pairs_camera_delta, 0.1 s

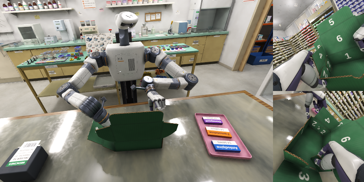R -77 231 622, 7 88 47, 99 -1 -13, 0, tips 17 42 123, 16 55 125, 7 45 63, -10 43 56, -21 42 50. L 106 131 673, 10 99 -10, -33 13 93, 51, tips 14 -2 124, 15 -92 125, 7 -43 74, -10 -40 66, -21 -39 60. Base. Camera 569, -5 -84 -53

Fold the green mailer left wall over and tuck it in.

R: position x=+0 y=+17 z=+9 rotation rx=+2.2 ry=-0.7 rz=+0.7 thumb thumb_x=+1 thumb_y=+20 thumb_z=-9 index index_x=+4 index_y=-20 index_z=-9 middle middle_x=+0 middle_y=-1 middle_z=+1 ring ring_x=+0 ring_y=-1 ring_z=+0 little little_x=+0 little_y=+0 little_z=+1 | L: position x=+0 y=+6 z=-1 rotation rx=+0.2 ry=-0.1 rz=+0.0 grip=-2 thumb thumb_x=+2 thumb_y=-2 thumb_z=+0 index index_x=+0 index_y=+0 index_z=+1 middle middle_x=+0 middle_y=+0 middle_z=+0 ring ring_x=+0 ring_y=+0 ring_z=+0 little little_x=+0 little_y=+0 little_z=+0 | base forward=+0 left=+0 turn_left=+0.0
